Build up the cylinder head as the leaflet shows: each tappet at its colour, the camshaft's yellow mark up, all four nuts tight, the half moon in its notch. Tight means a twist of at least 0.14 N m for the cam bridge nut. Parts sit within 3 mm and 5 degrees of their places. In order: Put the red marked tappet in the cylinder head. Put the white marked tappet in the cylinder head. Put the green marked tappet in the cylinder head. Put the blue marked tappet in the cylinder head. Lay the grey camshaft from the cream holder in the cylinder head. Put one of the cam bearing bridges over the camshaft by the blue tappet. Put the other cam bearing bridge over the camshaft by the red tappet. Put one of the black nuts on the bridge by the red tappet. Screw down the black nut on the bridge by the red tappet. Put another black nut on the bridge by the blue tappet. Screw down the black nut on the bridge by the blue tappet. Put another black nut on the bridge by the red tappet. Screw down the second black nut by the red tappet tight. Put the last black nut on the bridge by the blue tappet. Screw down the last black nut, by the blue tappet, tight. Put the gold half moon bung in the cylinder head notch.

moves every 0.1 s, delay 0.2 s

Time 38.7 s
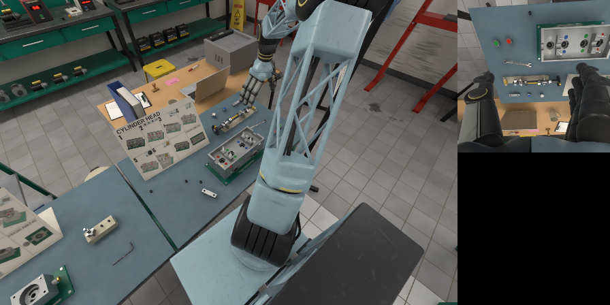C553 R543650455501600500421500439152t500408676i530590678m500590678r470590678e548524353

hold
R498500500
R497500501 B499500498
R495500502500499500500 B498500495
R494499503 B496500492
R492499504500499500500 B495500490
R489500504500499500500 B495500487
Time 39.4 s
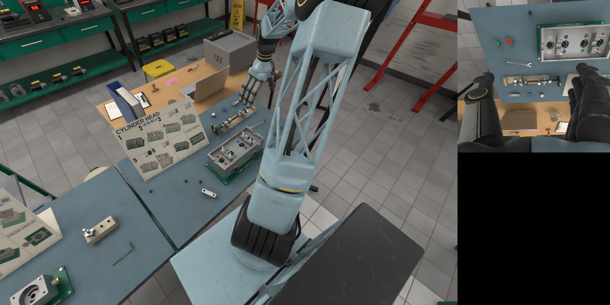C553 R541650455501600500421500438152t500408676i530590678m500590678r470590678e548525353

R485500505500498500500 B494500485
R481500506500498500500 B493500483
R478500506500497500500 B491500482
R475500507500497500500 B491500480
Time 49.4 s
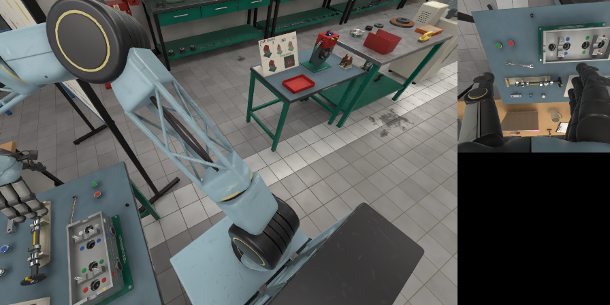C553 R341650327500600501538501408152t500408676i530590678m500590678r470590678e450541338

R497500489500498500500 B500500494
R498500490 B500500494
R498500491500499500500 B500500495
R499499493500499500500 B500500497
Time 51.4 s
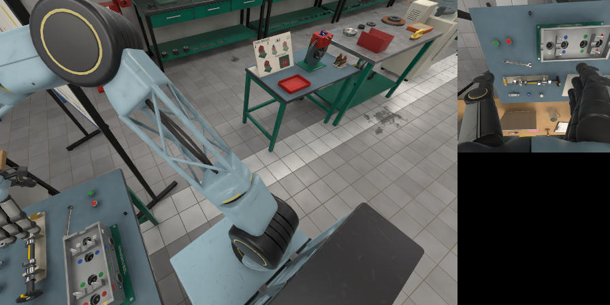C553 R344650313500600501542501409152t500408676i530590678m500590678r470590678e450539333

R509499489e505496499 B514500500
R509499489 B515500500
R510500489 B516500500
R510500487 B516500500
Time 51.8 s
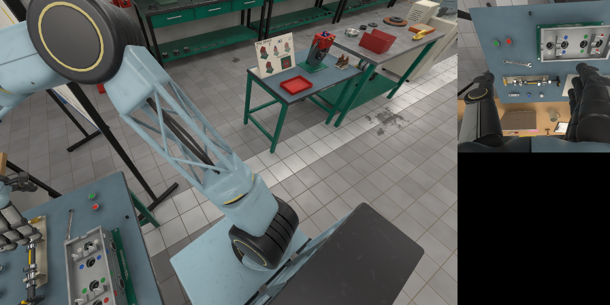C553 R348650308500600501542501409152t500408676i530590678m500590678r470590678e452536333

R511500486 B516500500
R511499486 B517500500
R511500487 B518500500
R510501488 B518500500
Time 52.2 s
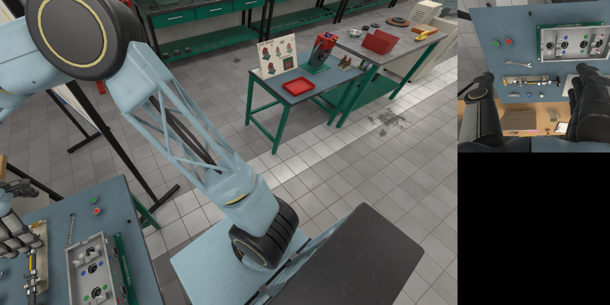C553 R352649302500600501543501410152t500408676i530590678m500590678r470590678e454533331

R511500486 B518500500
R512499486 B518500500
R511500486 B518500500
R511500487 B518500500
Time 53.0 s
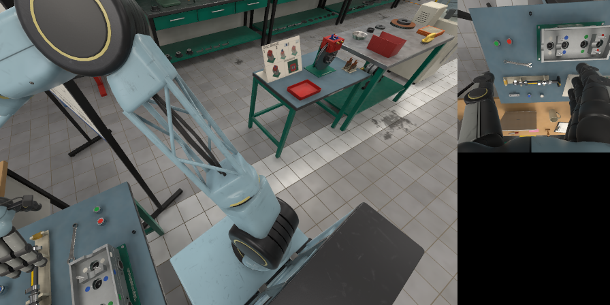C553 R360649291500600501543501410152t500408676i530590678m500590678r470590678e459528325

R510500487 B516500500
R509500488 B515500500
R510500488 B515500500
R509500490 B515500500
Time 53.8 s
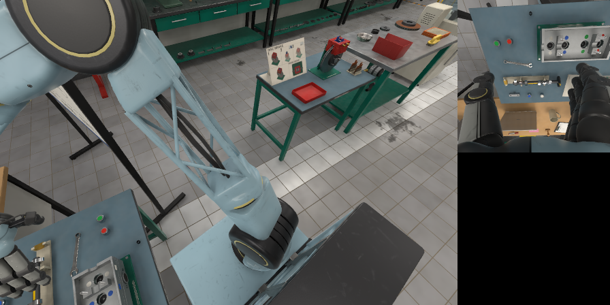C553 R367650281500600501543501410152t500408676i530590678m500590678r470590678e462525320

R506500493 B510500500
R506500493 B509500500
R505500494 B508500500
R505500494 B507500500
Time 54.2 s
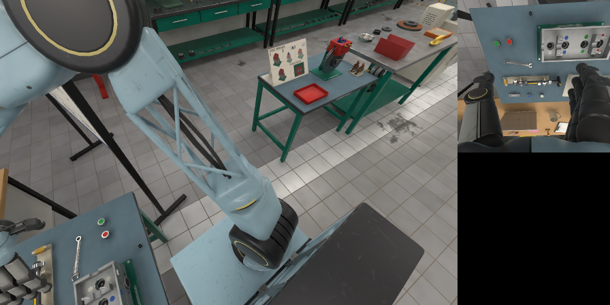C553 R370650278500600501543501410152t500408676i530590678m500590678r470590678e463524319

R504500495 B505500500
R503499497 B504500500
R502499498 B503500500
R501500499 B503500500
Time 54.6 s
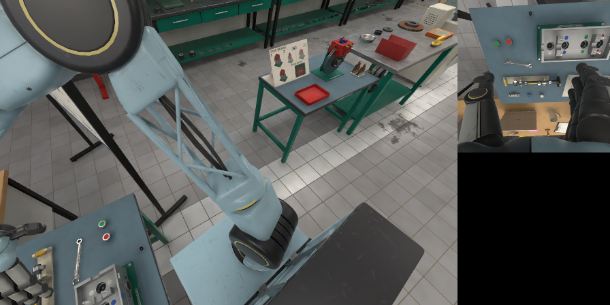C553 R372650275500600500543500410152t500408676i530590678m500590678r470590678e464523318

R501500500
B500500501
R502499500
R502500500500501500500 B500500502
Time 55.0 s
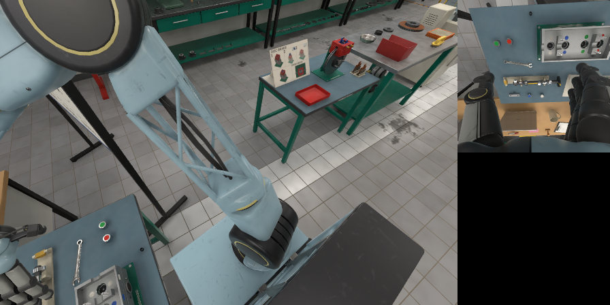C553 R373650275500600500543500410152t500408676i530590678m500590678r470590678e464523317

R500500502 B500500503
R500500503 B500500504
R501500502 B500500505
R501500503500501500500 B501500506
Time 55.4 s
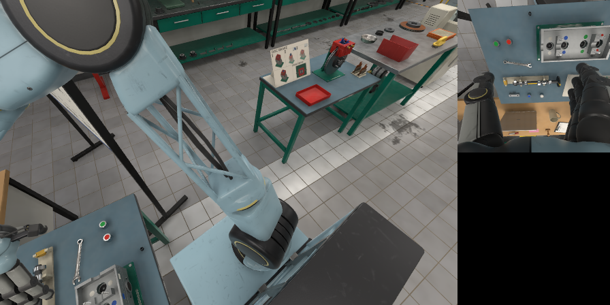C553 R373650275500600500542500409152t500408676i530590678m500590678r470590678e465523317

R500500505 B501500507
R500500506500501500500 B501500508
R501500507500501500500 B500500508
R501500508500502500500 B500500509
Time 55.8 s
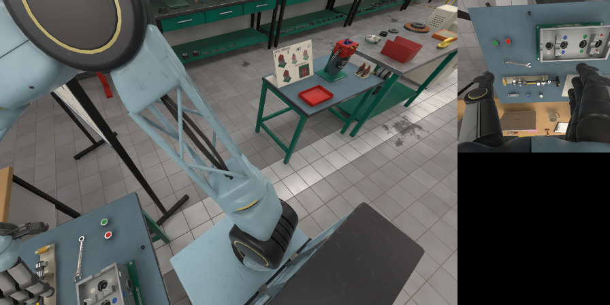C553 R373650276500600500541500409152t500408676i530590678m500590678r470590678e465522318

R501500509 B501500510
R501500509500502500500 B501500511
R501500510 B501500511
R501499511500502500500 B501500512
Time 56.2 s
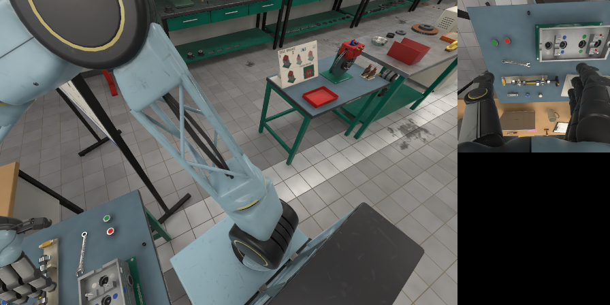C553 R373650280500600500539500408152t500408676i530590678m500590678r470590678e466522319

R501499512500502500500 B501500513
R501500513500503500500 B501500514
R502500513500503500500 B501500515
R502500514500503500500 B501500516
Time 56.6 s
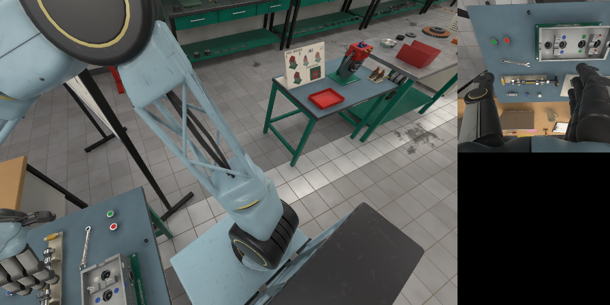C553 R374650285500600500536500407152t500408676i530590678m500590678r470590678e468522320

R501500515501503500500 B501500516
R501500516501503500500 B501500517
R502499517500503500500 B501500517
R503499518500503500500 B501500518
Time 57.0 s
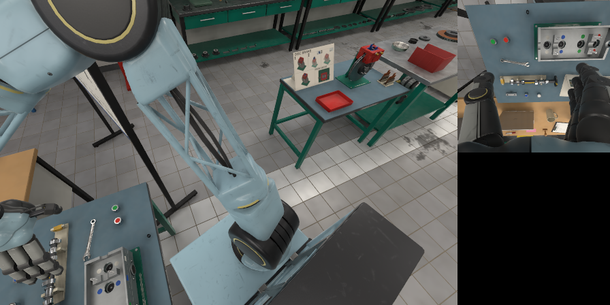C553 R374650290500600500533500405152t500408676i530590678m500590678r470590678e469521321

R504500519500503500500 B501500519
R504500518500503500500 B501500520
R504500518500504500500 B502500520
R504500520500504500500 B502500520
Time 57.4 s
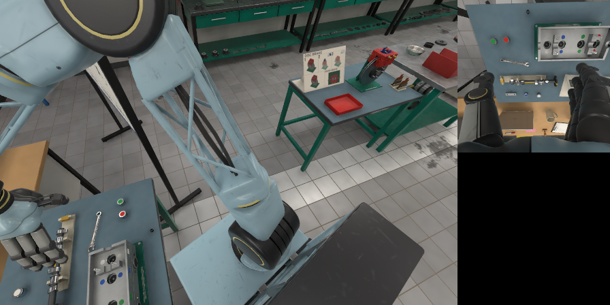C553 R375650297500600501528500404152t500408676i530590678m500590678r470590678e472521323

R504500521500504500500 B501500521
R505500521500504500500 B501500522
R506500521500504500500 B502500523
R506500523500505500500 B502500523
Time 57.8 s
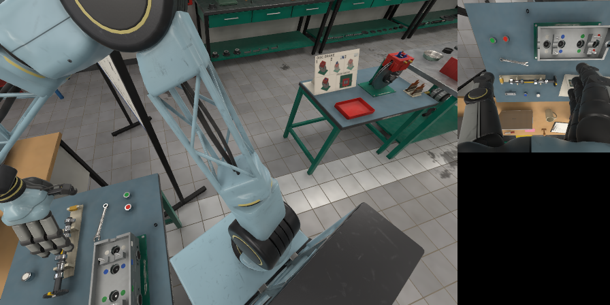C553 R377650305500600500523500403152t500408676i530590678m500590678r470590678e475520325

R506500524500505500500 B501500523
R507499522501504500500 B501500523
R508499523501504500500 B502500524
R508500524500505500500 B502500524
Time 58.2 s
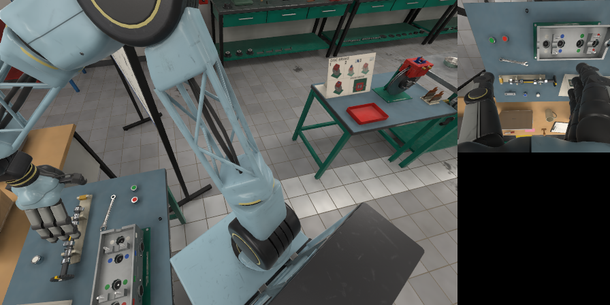C553 R380650316500600500516500401152t500408676i530590678m500590678r470590678e478519326

R508501524500505499500 B502500525
R509500523500505499500 B502500525
R509500523500505500500 B502500526
R511500525500505500500 B501500526
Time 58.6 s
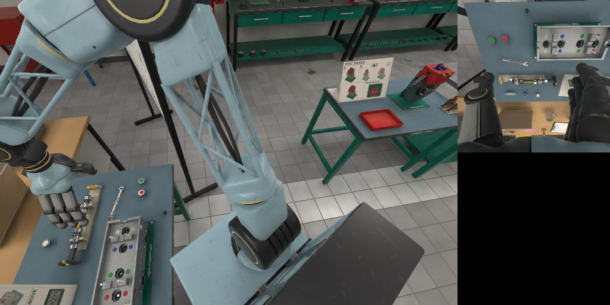C553 R383650324500600500510500400152t500408676i530590678m500590678r470590678e481518328

R512500525500505500500 B501500526
R512499525500505500500 B502500526
R511500525500505500500 B502500526
R512500525501505500500 B502500526
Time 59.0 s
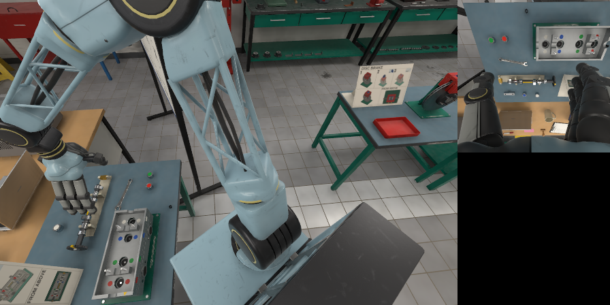C553 R388650336500600500502500400152t500408676i530590678m500590678r470590678e485517330

R514500524501505500500 B502500526
R514499524500505500500 B502500527
R514500525500506500500 B502500527
R514500524500506500500 B502500527
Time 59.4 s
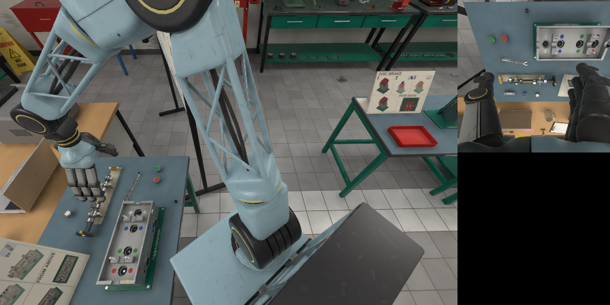C553 R393650346500600500495501400152t500408676i530590678m500590678r470590678e489516331

R515500523500505500500 B502500526
R516500523500505499500 B502500526
R516500524500505499500 B502500526
R516500523500505500500 B501500527
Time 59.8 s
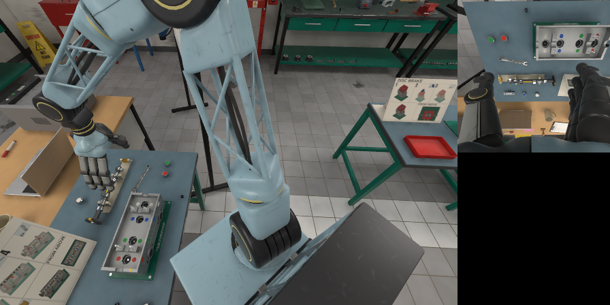C553 R399650355500600500488500401152t500408676i530590678m500590678r470590678e493516332

R516500522501505500500 B501500527
R517499521501506500500 B502500526
R517500522500506500500 B502500526
R518500522500505500500 B502500526
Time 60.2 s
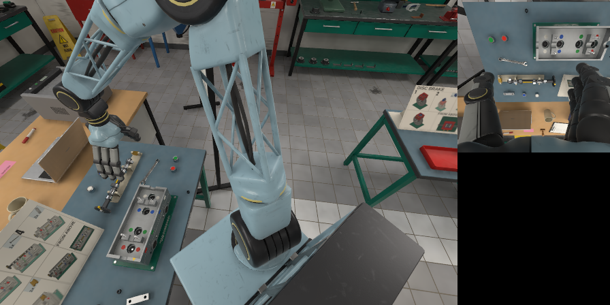C553 R406650364501600500480500402152t500408676i530590678m500590678r470590678e496515332

R519500521500505500500 B502500526
R519499520500505500500 B502500525
R519500521500505499500 B502500525
R519500519500505499500 B502500524
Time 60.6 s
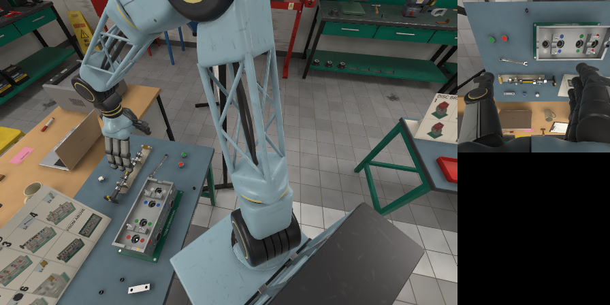C553 R413649373500600500473500404152t500408676i530590678m500590678r470590678e500514333

R518500518500505500500 B501500524
R518500518500505500500 B501500524
R520500517501505500500 B502500524
R519500516501505500500 B502500523
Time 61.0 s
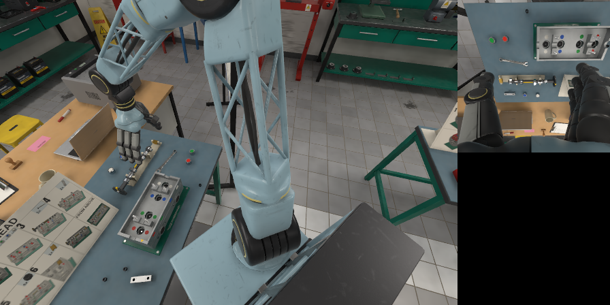C553 R421650381501600500466500406152t500408676i530590678m500590678r470590678e503514333

R519500516500505500500 B501500522
R519499516500505500500 B501500522
R519500516500504500500 B502500521
R517500515500504500500 B502500521
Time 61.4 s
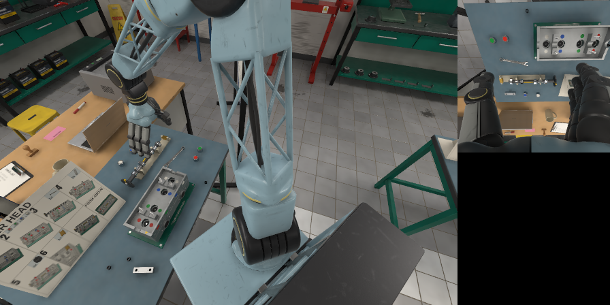C553 R430650389500600500458500409152t500408676i530590678m500590678r470590678e507513333

R517500514500504500500 B501500520
R518499512500504500500 B501500520
R518500512500504499500 B501500519
R517500513500504499500 B502500519
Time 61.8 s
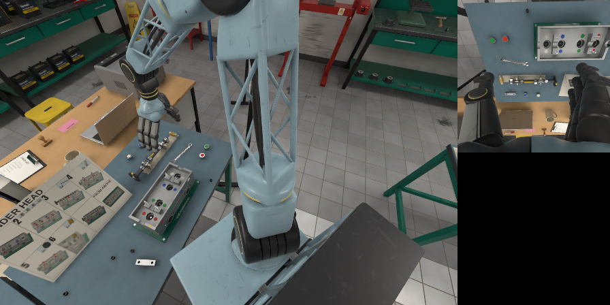C553 R437650394500600500453500412152t500408676i530590678m500590678r470590678e509513333

R517500512500504500500 B501500518
R517500510501504500500 B501500517
R517500510501504500500 B501500516
R515500510500504500500 B501500516
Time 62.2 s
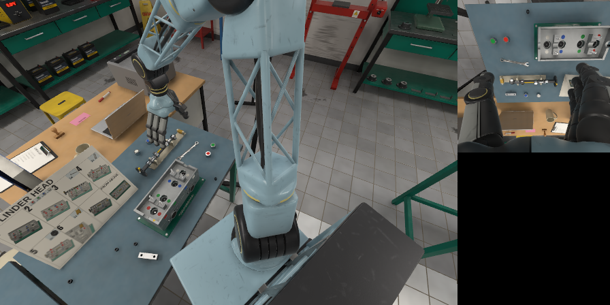C553 R445650400500600500448500415152t500408676i530590678m500590678r470590678e512512332

R515501509500503500500 B501500515
R515500508500503500500 B501500514
R514499507500503500500 B501500514
R513500507500503499500 B501500513
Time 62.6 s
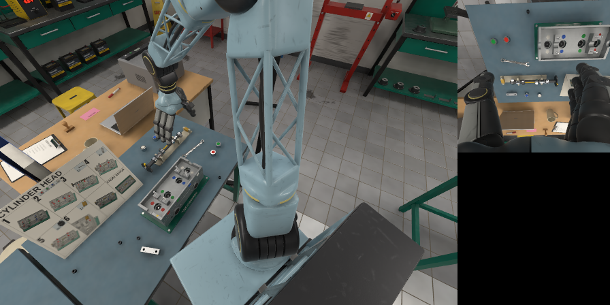C553 R451650403500600500444500417152t500408676i530590678m500590678r470590678e513512332

R513500507500503499500e506501503 B501500512
R512500507500503500500 B501500511
R512500506 B501500511
R511500505500502500500 B501500509
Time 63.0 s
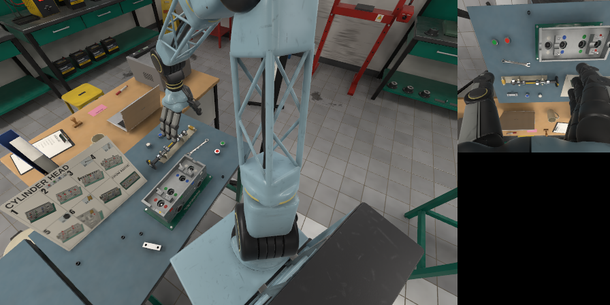C553 R457649406501600500440501420152t500408676i530590678m500590678r470590678e516512333

R509500505500502500500 B500500508
R509500505500502500500 B500500508
R509500504500502500500 B501500507
R508500503500502500500 B501500506
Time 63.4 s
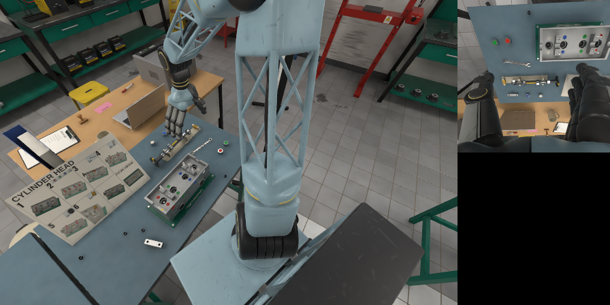C553 R461650409501600500438500422152t500408676i530590678m500590678r470590678e517512333

R506500503 B500500505
R506499503500501500500 B500500505
R505499502
R504500502500501500500 B500500502
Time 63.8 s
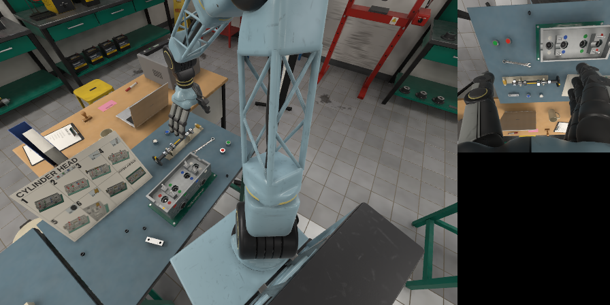C553 R465650410500600500436500423152t500408676i530590678m500590678r470590678e518512333

R504501502 B500500502
R504500501500501500500
R502500501
R502500501
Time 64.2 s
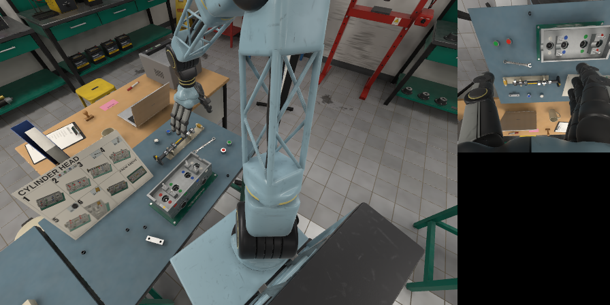C553 R466650411500600500435500424152t500408676i530590678m500590678r470590678e519512333

hold
hold
hold
Ri500502499r500502499
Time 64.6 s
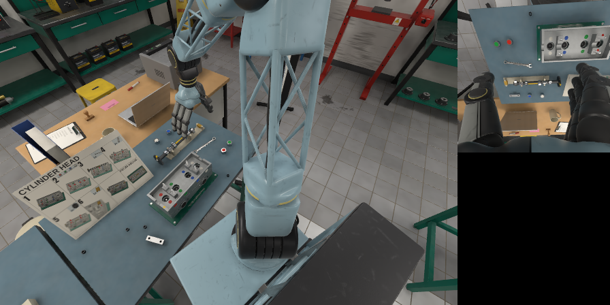C553 R467650411500600500435500424152t500408676i530590678m500590678r470590678e519512333

Ri500510495r500510495
Ri500520490r500520490
Ri500523487r500523487
Ri500524484r500524484
hold
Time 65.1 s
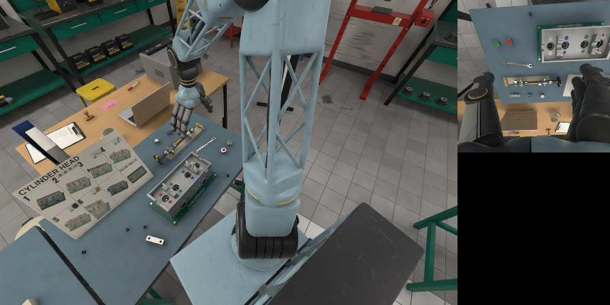C553 R467650411500600500435500424152t500408676i530600674m500590678r470600674e519512333

Ri500509493r500509493
hold
hold
R508508505500504500500t500503500m500497500
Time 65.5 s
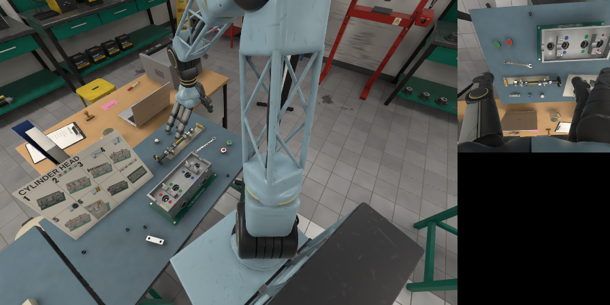C553 R467650411500600500435500424152t500407676i530624658m500590678r470624658e519512333

R517517510500508500500t500507500m500494500
R527527516500513500500t500509500m500491500
R531531519500516500500t500510500m500490500
R534533520500518500500t500510499m500490499
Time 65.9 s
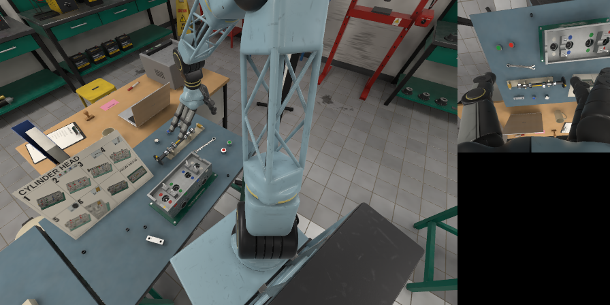C553 R473656415500600500427500432146t500414676i530623658m500583679r470623658e520514337

R535534521501519500500t500508499m500490499
R535535521501519500500t500507500m500490500
R533533520501518500500t500506500m500490500
R528528517501514500500t500507500m500489500
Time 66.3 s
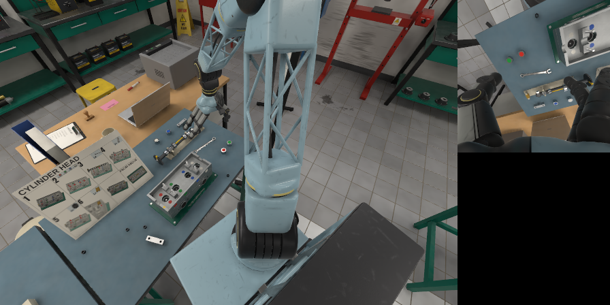C553 R486669422500600500413500451124t500424676i530623659m500571678r470623659e521517345

R522521513501509500500t500507500m500489500
R513511507t500508499m500489500
R504504502t500508499m500489500
Rt500509500m500489500
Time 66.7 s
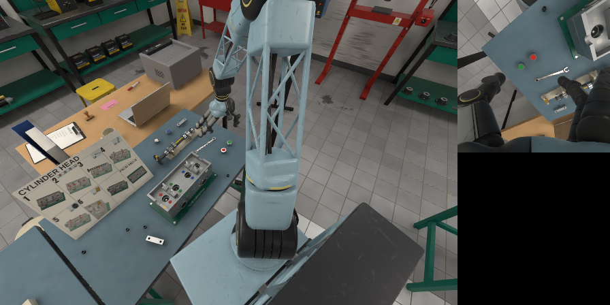C553 R497680429500600500406500467104t500431676i530623659m500558678r470623659e524523355

Rt500509500m500489500
Rt500509500m500488500
Rt500509500m500488500
Rt500509500m500488500
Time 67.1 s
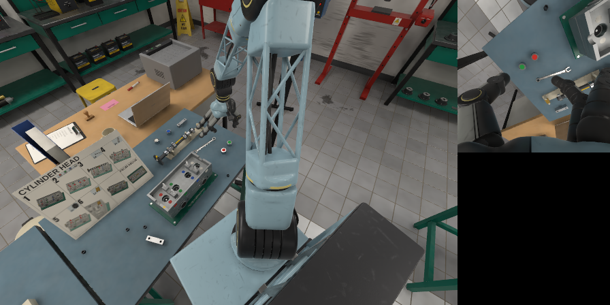C553 R497680429500600500406500467081t500441676i530623659m500545678r470623659e524523356

Rt500510500m500495500
Rt500511500m500495500
Rt500512500m500497500
Rt500512500m500497500
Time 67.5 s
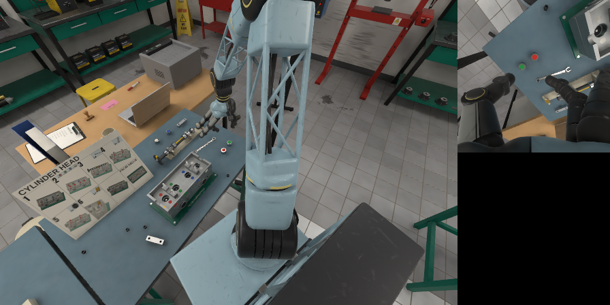C553 R497680429500600500406500467057t500453676i530623659m500533678r470623659e524523356

Rt500507500m500499500
Rt500506499i500500499m500489498r500500499
Rt500501500i500502498m500499500r500502498
R500501500t500504500
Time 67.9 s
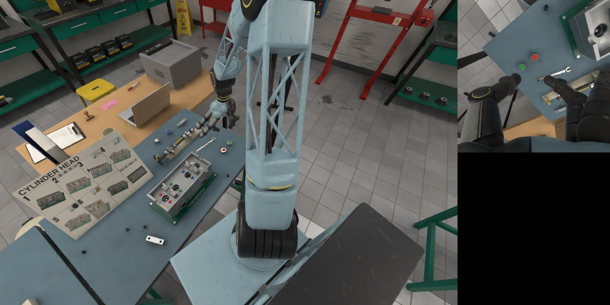C553 R497680429500600500406500467044t500463676i530623659m500530678r470623659e524523356

R500506500i500503497r500503497e500507500
R500513500i500504496r500504496e500514500
R500520500e500520501
R500525500i500503497m500501500r500503497e500523503
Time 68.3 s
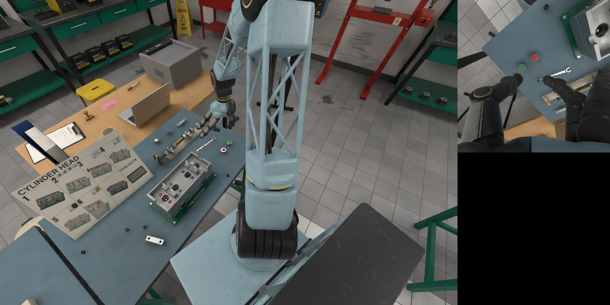C553 R497680429500600500406500467039t500466676i530621660m500529678r470621660e524523356

R500527500e500524504
R500523500e500522501
R500519500i500503497r500503497e500520499
R500519500e500520499
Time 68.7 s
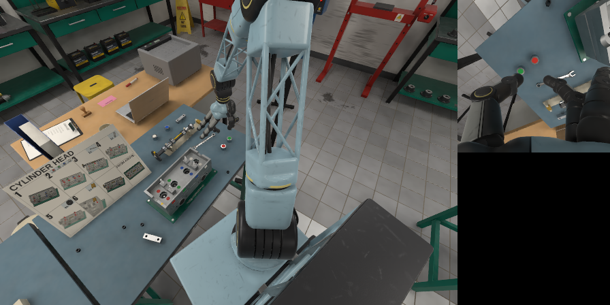C553 R497682429500600500406500467039t500467676i530620661m500530678r470620661e524524357

R500521500i500503497r500503497e500521500
R500521500i500503497r500503497e500521500
R500520500i500506494r500503497e500521499
R500521500r500503497e500522500
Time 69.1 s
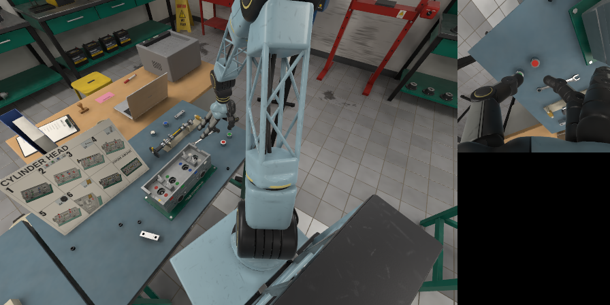C553 R497682429500600500406500467039t500467676i530618663m500530678r470618663e524523357

R500521500e500522499
R500521500r500505496e500522499
R500518500r500506495e500521497
R500513500r500505496e500517496
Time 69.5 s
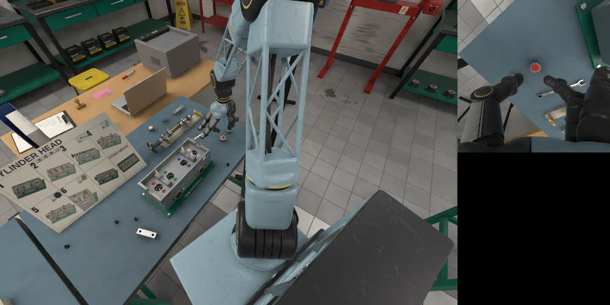C553 R497681429500600500406500467039t500467676i530619662m500530678r470616664e524524357

R500506499r500505496
R500502499r500505496
R500501500r500505496
hold
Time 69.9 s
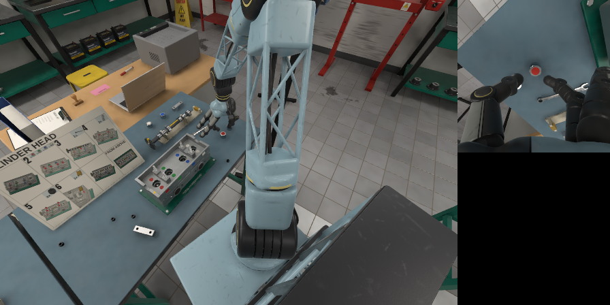C553 R497679429500600500406500467039t500467676i530619662m500530678r470621661e524523356

hold
R499508498500501500500r500502498
R498516498
R498521498
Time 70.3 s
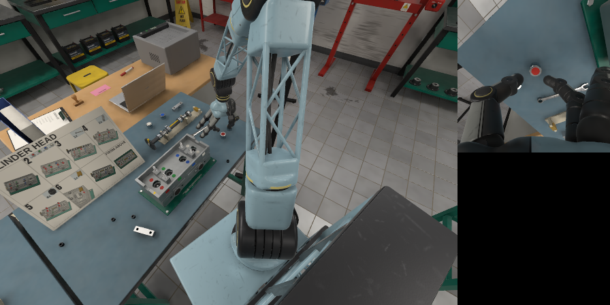C553 R497681429500600500405500467039t500467676i530619662m500530678r470623659e524524357

R499521499
R499518499
R499513500
R500507500500500500500
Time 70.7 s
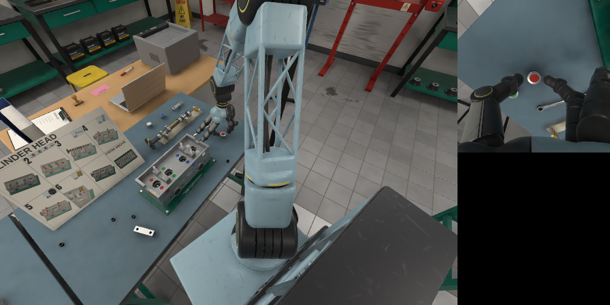C553 R496689428500600500405500468039t500467676i530619662m500530678r470623659e522528362

hold
R500500500
hold
hold
